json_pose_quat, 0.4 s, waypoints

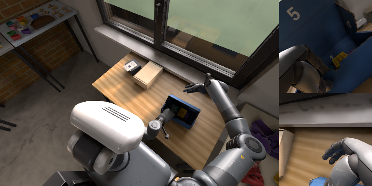R 641 7 888, -49 73 -48, 75 8 -65, 66, tips 17 6 123, 27 88 125, 6 88 125, -16 88 121. L 446 -5 796, 47 -3 -88, -88 4 -47, 1, tips 17 -36 123, 24 -54 125, 6 -52 123, -13 -50 122. Base. Camera 86 -89 1672, 36 38 -85, 63 -77 -7
{"right": {"position": [0.641, 0.007, 0.888], "rotation": [0.508, -0.679, -0.529, -0.035], "gripper": 0.066, "thumb": [0.017, 0.006, 0.123], "index": [0.027, 0.088, 0.125], "middle": [0.006, 0.088, 0.125], "ring": [-0.016, 0.088, 0.121]}, "left": {"position": [0.446, -0.005, 0.796], "rotation": [0.165, -0.668, 0.703, -0.180], "gripper": 0.001, "thumb": [0.017, -0.036, 0.123], "index": [0.024, -0.054, 0.125], "middle": [0.006, -0.052, 0.123], "ring": [-0.013, -0.050, 0.122]}, "base": [0.000, 0.000, 0.000]}

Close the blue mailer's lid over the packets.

{"right": {"position": [0.641, 0.008, 0.888], "thumb": [0.017, 0.005, 0.123], "index": [0.027, 0.087, 0.125], "ring": [-0.016, 0.089, 0.121]}, "left": {"position": [0.471, 0.043, 0.795], "rotation": [0.160, -0.629, 0.736, -0.191], "gripper": 0.000, "thumb": [0.018, -0.049, 0.119], "index": [0.023, -0.045, 0.123], "middle": [0.006, -0.051, 0.123], "ring": [-0.013, -0.046, 0.120]}}
